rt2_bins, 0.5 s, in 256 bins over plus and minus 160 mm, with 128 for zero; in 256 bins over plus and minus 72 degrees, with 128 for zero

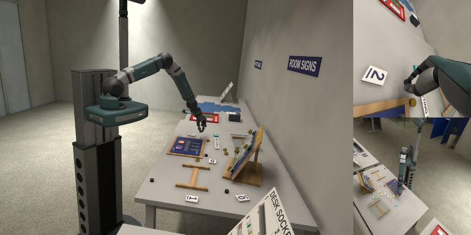R 253 618 60, 12 -2 -99, 16 99 0, 5, tips 15 32 124, 16 60 125, 7 45 63. Base. Camera 1064 -756 606, -58 76 -28, 79 62 5

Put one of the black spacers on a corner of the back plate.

0 100 84 127 128 128 131 255 128 128 128 128 128 128 128 128 128 128 128 128
